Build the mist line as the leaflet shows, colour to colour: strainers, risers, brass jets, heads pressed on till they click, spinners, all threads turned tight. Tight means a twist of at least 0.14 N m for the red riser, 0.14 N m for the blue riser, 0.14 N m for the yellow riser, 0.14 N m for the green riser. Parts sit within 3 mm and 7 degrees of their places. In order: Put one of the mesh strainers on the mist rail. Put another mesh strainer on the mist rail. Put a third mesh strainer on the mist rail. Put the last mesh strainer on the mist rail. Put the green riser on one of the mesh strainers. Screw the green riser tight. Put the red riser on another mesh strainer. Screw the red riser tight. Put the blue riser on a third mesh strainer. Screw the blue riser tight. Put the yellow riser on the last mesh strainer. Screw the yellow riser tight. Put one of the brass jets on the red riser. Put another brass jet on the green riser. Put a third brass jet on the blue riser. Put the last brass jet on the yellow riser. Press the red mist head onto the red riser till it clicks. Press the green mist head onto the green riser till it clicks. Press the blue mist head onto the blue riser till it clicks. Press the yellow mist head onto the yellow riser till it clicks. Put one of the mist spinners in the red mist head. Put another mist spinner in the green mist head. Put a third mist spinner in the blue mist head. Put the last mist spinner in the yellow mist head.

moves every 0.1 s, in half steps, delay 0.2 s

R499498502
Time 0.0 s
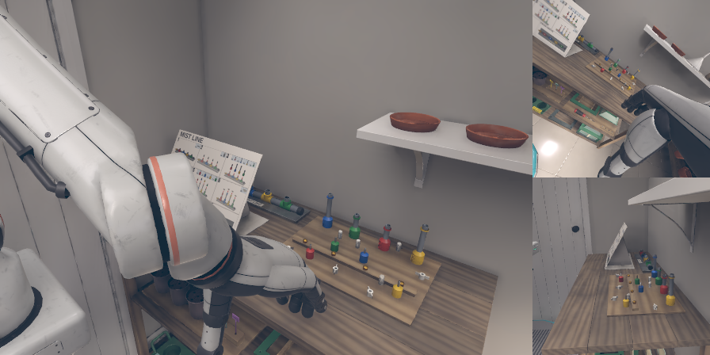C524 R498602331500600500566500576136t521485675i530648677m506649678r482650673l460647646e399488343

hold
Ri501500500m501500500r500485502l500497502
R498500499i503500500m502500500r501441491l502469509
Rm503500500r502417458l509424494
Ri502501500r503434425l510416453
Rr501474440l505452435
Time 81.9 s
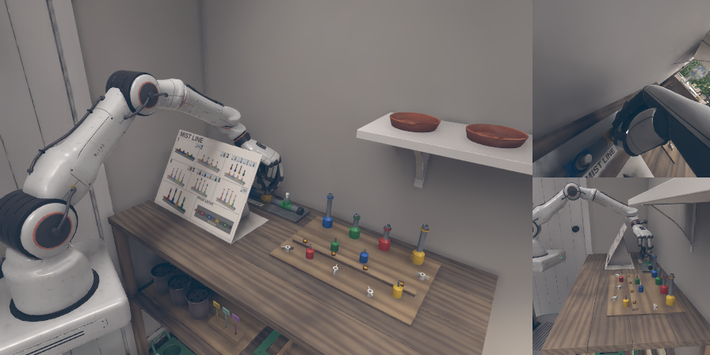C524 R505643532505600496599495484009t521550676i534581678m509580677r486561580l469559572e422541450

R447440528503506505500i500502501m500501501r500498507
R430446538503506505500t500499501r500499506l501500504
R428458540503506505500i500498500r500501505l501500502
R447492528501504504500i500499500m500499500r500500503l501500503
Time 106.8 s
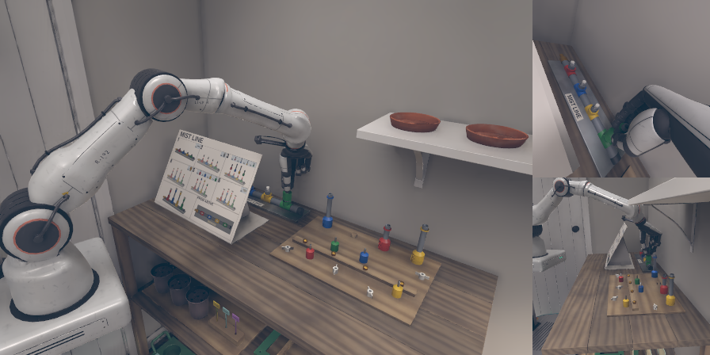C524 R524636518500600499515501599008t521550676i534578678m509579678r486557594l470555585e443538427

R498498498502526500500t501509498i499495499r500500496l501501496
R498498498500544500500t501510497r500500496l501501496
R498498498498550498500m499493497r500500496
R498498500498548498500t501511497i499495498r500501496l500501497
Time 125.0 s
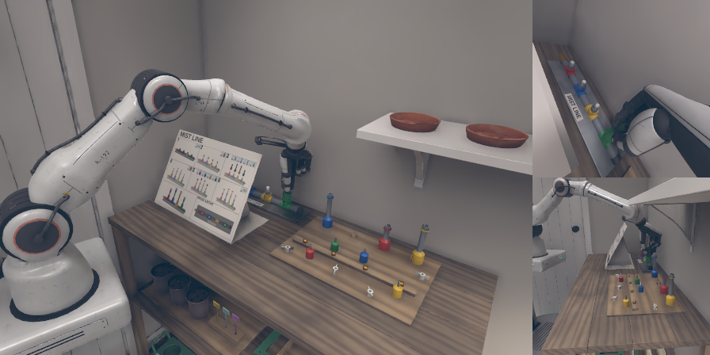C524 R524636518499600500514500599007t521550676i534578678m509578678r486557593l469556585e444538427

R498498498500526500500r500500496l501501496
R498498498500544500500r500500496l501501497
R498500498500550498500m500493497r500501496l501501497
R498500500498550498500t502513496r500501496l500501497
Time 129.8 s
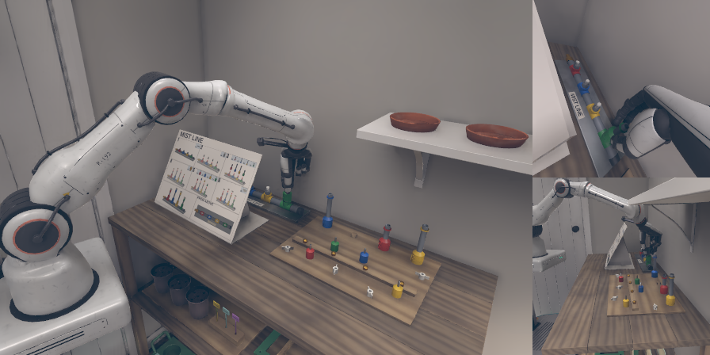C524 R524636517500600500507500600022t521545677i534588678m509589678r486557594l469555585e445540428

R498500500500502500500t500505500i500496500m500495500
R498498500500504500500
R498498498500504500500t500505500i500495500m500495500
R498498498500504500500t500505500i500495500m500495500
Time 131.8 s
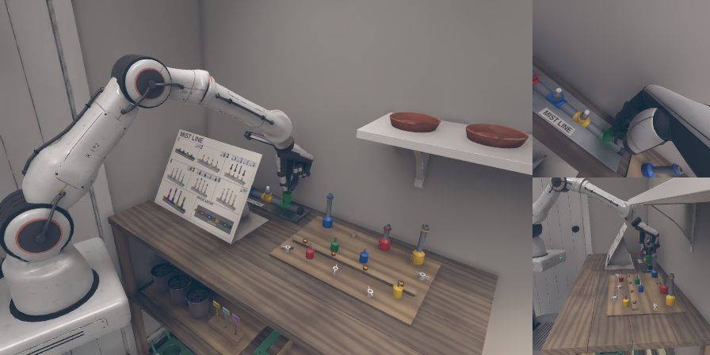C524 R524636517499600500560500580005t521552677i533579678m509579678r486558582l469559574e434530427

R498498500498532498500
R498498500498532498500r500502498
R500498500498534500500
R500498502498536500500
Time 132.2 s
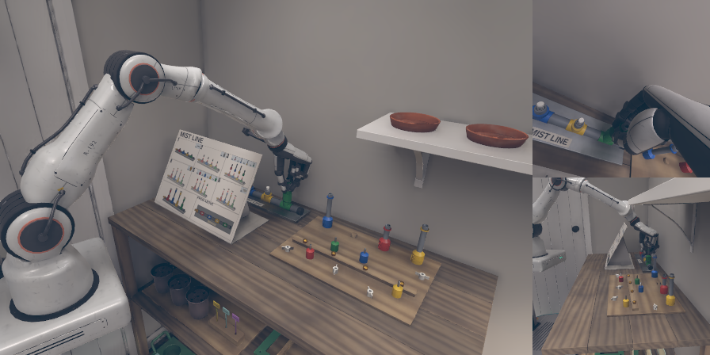C524 R524636517499600500576500564005t521552677i533579678m509579678r486559581l469559573e432529428

R500500500500542500500
R500500500500552500500
R500498502498566500500
R500498502498576500500
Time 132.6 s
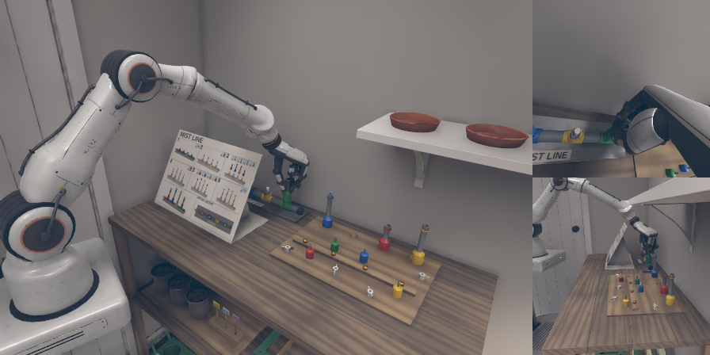C524 R523636518499600501593501536005t521552677i533579678m509579678r486561579l469559572e429530432

R500498500498576498500
R502498500498564498500
R502498500498538500500
hold
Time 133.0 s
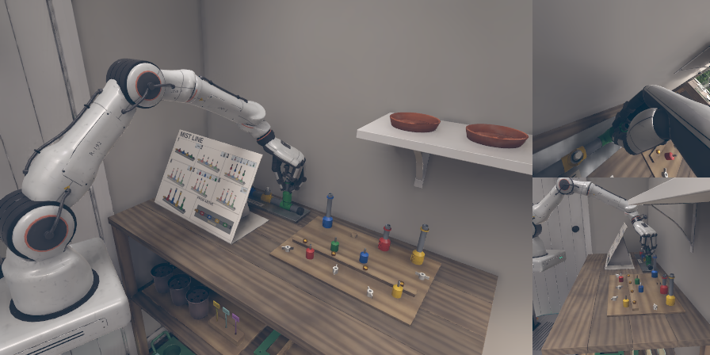C524 R523636518500600501599500489005t521552677i533578678m509579678r486561579l469559572e429535440

hold
Rt502512497i499496499m500495498
R502498498500492500500t501504499i500499499m500498499
R500498498500466500500t500499500i500501500m500501500
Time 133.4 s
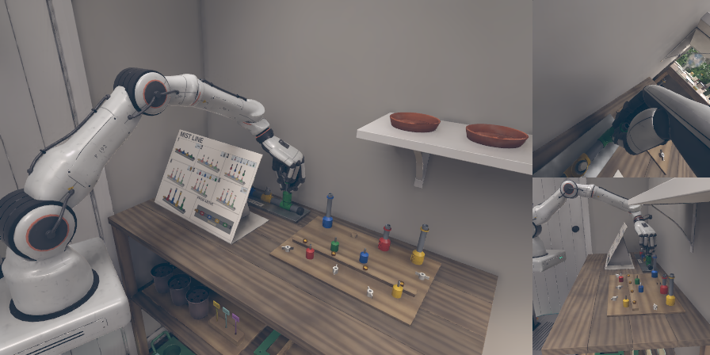C524 R523636518500600500596500473005t520552677i533578678m509579678r486561579l469559572e430540443

R500498498500440500500t500499500m500502500
R500498498502430500500t500499500i500502500m500503500
R499498496502430500500t499498500i500502500m500503500
R499496496502436500500t500495499i500506500m500506500r500499502l500499502
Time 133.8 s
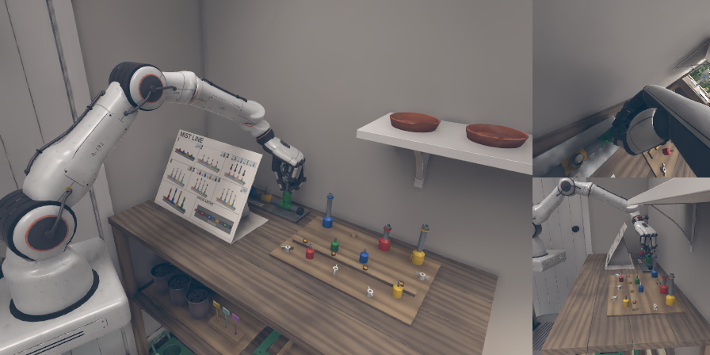C524 R524636518500600499600500496008t521550677i533580678m509580677r486561579l469559572e429535439

R501496496504444501500t500495499i500507500m500507500l500499504
R501494496504452499500m500505500r500497508l500498504
R501496496502458498500r500498506l501498508
R501496496502464500500
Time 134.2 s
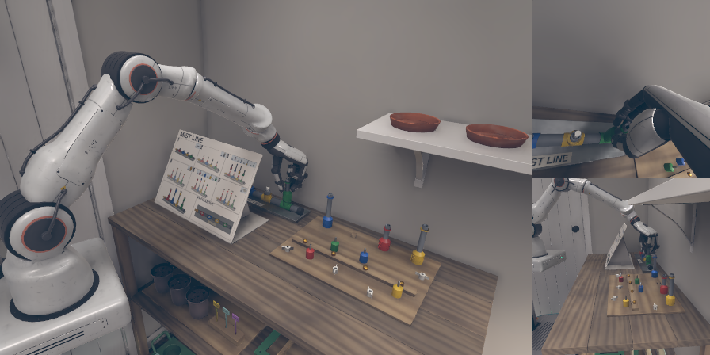C524 R523636518499600499590501544019t521546676i533585678m509587677r486560581l469558574e430530431

R501498496502466502500r500500503l500501504
R501498496502466502500r500500503l501500502
R501498496502466500500r500500503
R500498498504466501500r500500503l501499501
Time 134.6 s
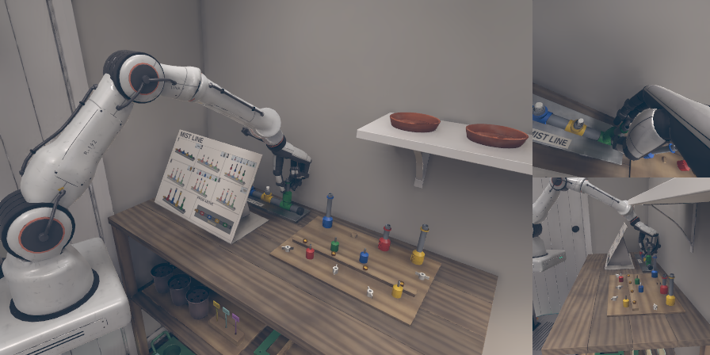C524 R524636518500600499574501568022t521545676i533588678m509589677r486558588l469557582e432529428

R500498498502462502500r500500503l500499501
R500498498502456502500
R498498498502452502500r500499502
R498498498502448502500
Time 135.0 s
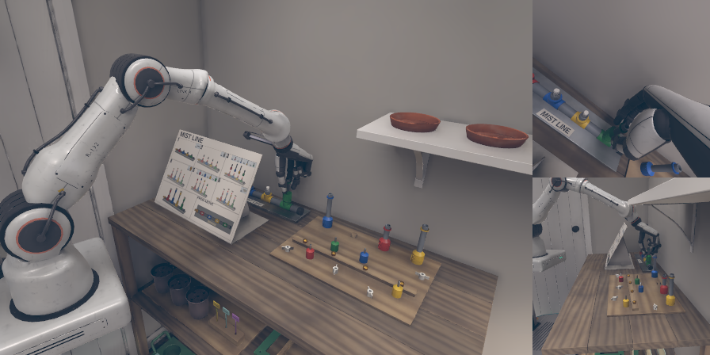C524 R524636518500600499549501587023t521544676i533588678m509589677r486558593l469556584e438532427

R500496500502444502500
R500498498502454502500
R498498498503478503500
hold
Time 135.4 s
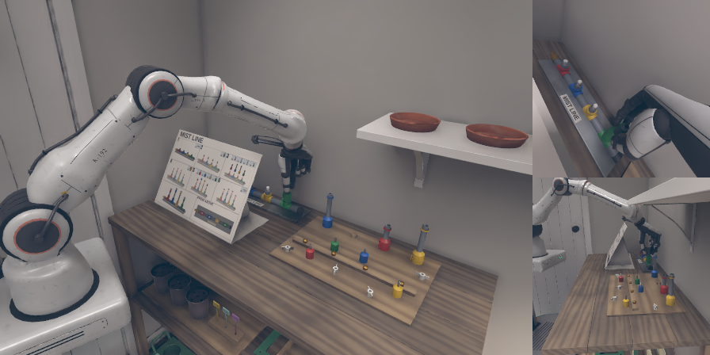C524 R524636518500600499512501599023t521544676i533588678m509589677r486557594l469555584e445540428

R498498498
hold
R498500498500502500500t501503500i500496500m500496500
hold
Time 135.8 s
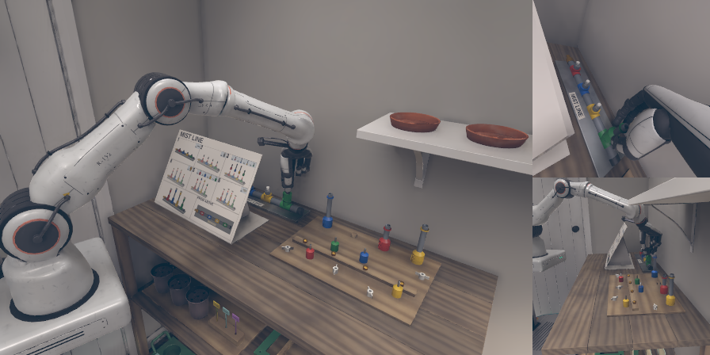C524 R524636518499600500507500600023t521544676i533588678m509589677r486557594l469555584e446541428

R498498500500504500500t500503500i500496500m500496500
R498498500500506500500t500503500i500496500m500496500
Ri500496500m500496500
R500496498500504500500t500503500i500496500m500496500
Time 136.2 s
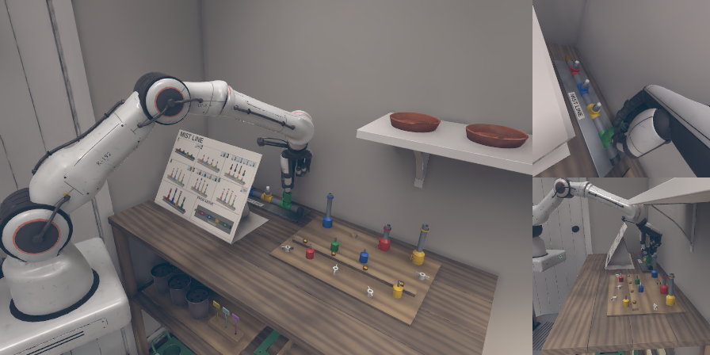C524 R524637518499600500509500600015t521548676i533583678m509584678r486557594l469555584e445540428

R500496498500504500500t500503500i500495500m500496500
R498498498500504500500t500498500i500495500m500496500
R498498498500506500500t500498500i500501500m500496500
Rt500504499i499498499m500499499l501500500
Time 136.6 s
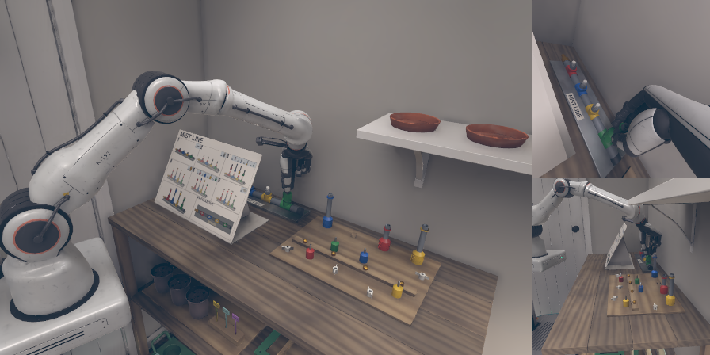C524 R524636518499600500512500599008t521549676i534579678m509579678r486557594l469555584e445539428

R499498496500504500500t501510498i499496498m500497498r500501497l501500498
R499498496500504498500t501512497i499494498r500500496l501501496
R498498498500516498500t501509498m500495498r500500496
R498498498500538500500r500500496l501501496
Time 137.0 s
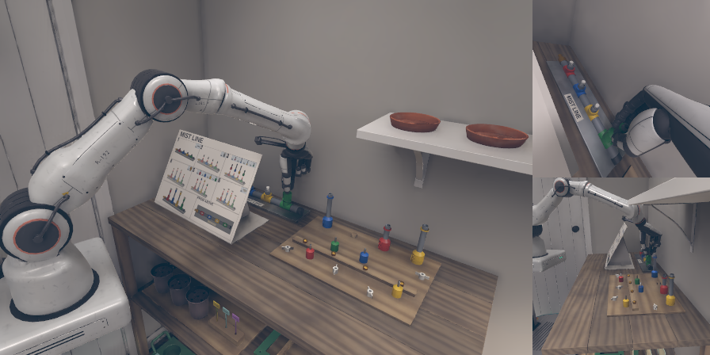C524 R524636518499600500515500599007t521550676i534578678m509579678r486557593l470555584e444538427

R498498498500550500500t501510497i499494498r500500496l501501497
R498500498498550500500t502511497m499494497r500501496l501501497
R498500500498544498500t502512497i498493498m499493497r500501496l500501497
R498500500500540498500t502513496r499501496l500501497
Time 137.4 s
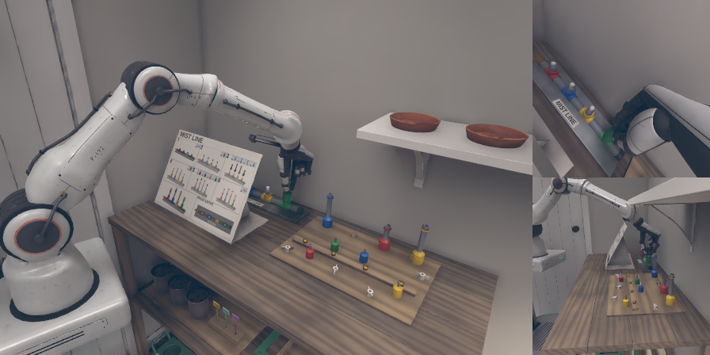C524 R524636517499600500543500590005t521551676i534577678m509579678r486557587l470557578e438532427

R498500500500538498500r499501496l500501497
R498500498498534500500t503513496i498493497l500501497
R498500500498532500500r500502498
R498500500498532500500
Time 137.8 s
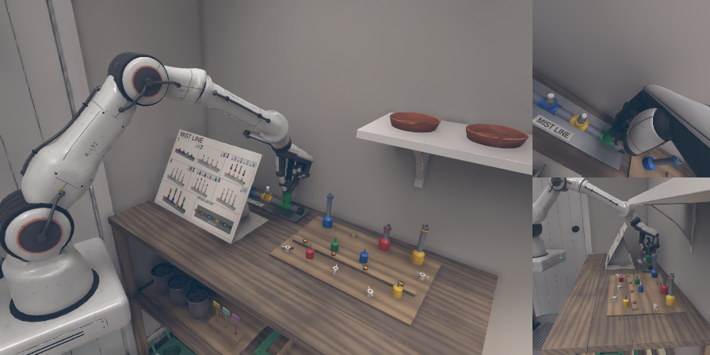C524 R524636518499600501566500575005t520551676i534577678m509578677r486558582l470559574e434530427

R498500500498532498500r500502498l500500499
R498500500498534500500
R498500500498540500500
R498500500498546500500
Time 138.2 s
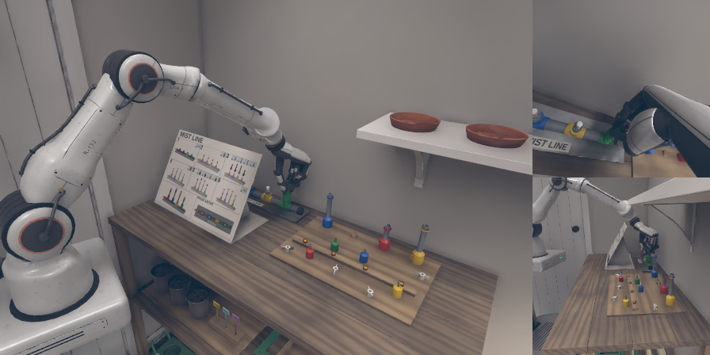C524 R524636518499600501584500554005t520551676i534577678m508578677r486560580l469559572e430529430

R498500500498556500500
R500500500498572500500
R500500500498576500500
R500500500498572500500
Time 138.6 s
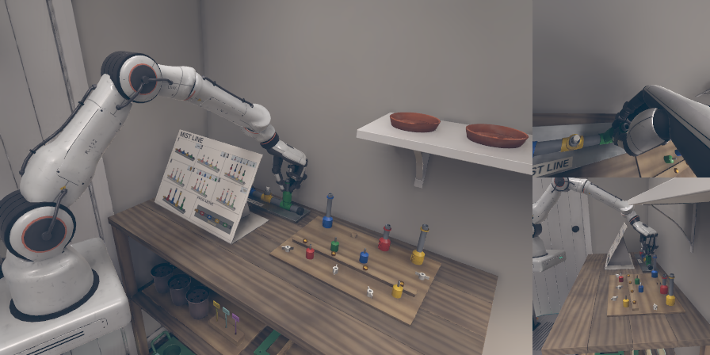C524 R524636518499600501598501518005t520551676i534577678m508578677r486560579l469559572e429532436

R500500500498552500500
R498500500498524500500
R498500500498506500500t504514496r499501500
hold
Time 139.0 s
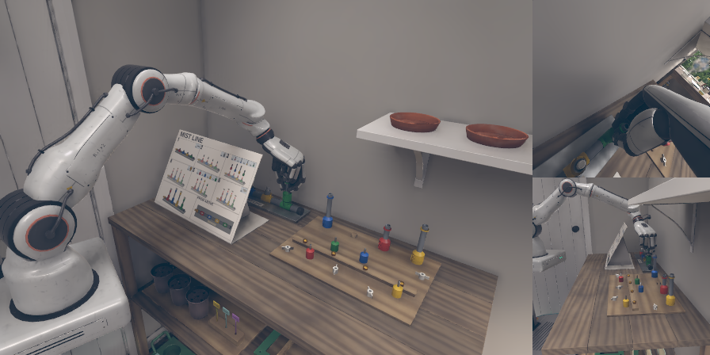C524 R524636518500600501596500473005t520551676i533577678m508577677r486560579l469559572e430539443

hold
R500500500500498502500t502507498i499497499m500497499
R500500498500492502500t499500500i500499500m500499500r501500500
R500500498500466500500t500499500i500501500m500501500
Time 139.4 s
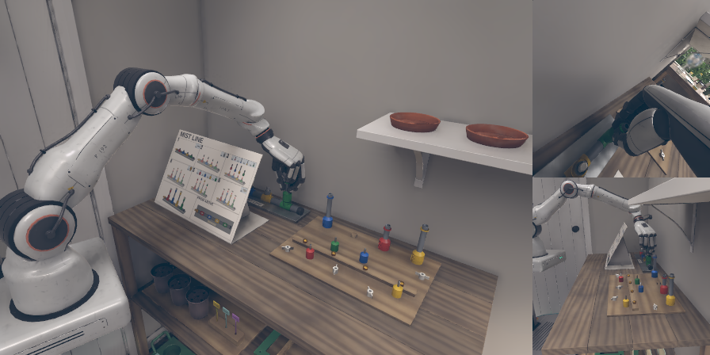C524 R524636518501600501596499472005t520551676i533577678m508578677r485561579l469559572e430540443

R498500498500440500500t500499500i500502500m500502500
R498498498500430500500t500499500i500503500m500503500
R498498498502430500500t500498500i500503500m500504500r499500500
R499496496502434500500t501494500i500508500m500510500r500497504l501498505
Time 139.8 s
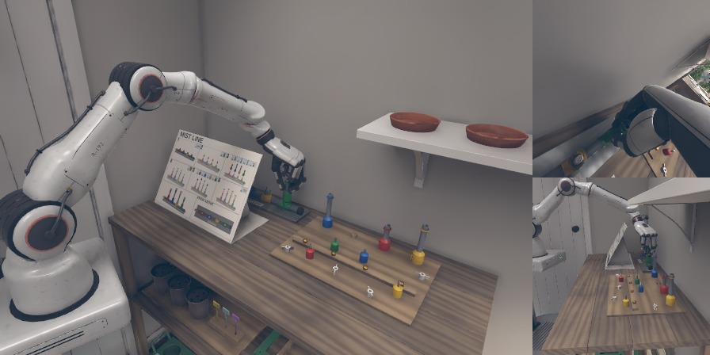C524 R524637518500600500600500496008t520549676i534578678m508578677r486561580l469559572e429535439

R499496496502444500500t501495500m501510500r500496505l500498504
R501496496504452501500t501498500m501505501r500498508l501498508
R501496496504460501500i500502500r500499505l501499505
R501496496502464500500r500500503
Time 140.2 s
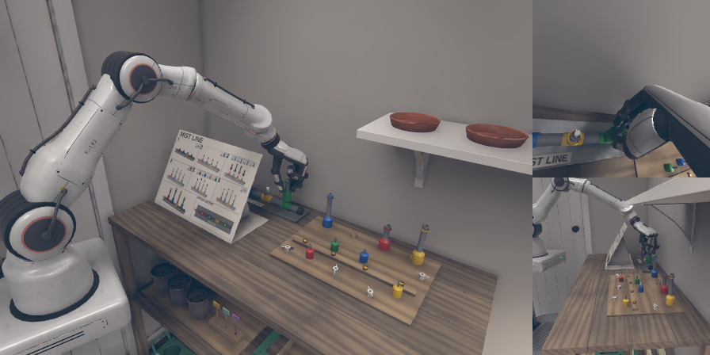C524 R523637518500600499588501548023t521544677i534587678m509589677r486557584l469557576e430529430

R501496496502466500500r500500503l500500502
R501498496502466502500l500500502
R501498496502466502500r500500503l500500502
R498498498502464502500r500500503l500500502
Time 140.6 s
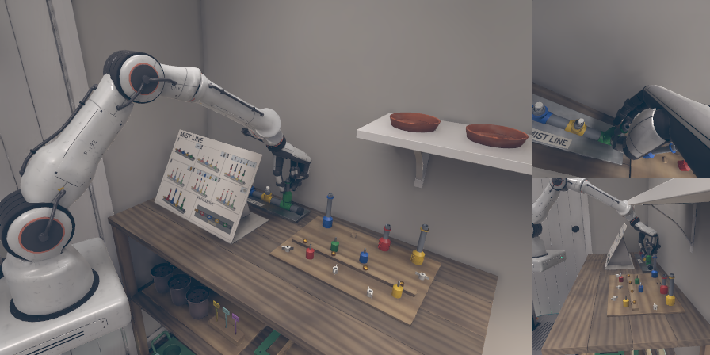C524 R524637518500600499574500568023t521544677i534588678m509589678r486557589l470556581e432529428

R498496498502462500500
R500498500502458500500l501499502
R500496500502450502500
R500498498502446502500
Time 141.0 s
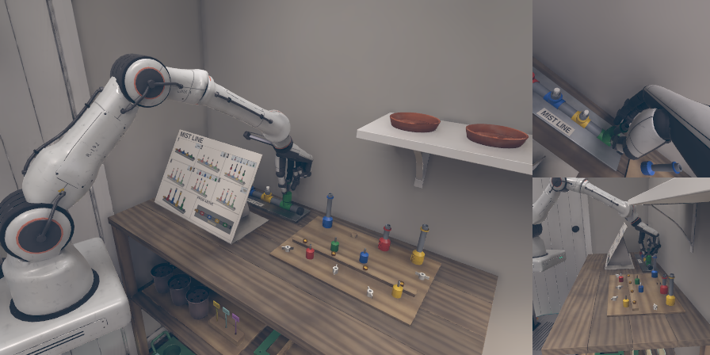C524 R524637517500600499553501585023t521544677i534588678m509589678r486557593l469556584e436531427

R500496498503444503500
R498498498503454503500
hold
R498496498502496502500
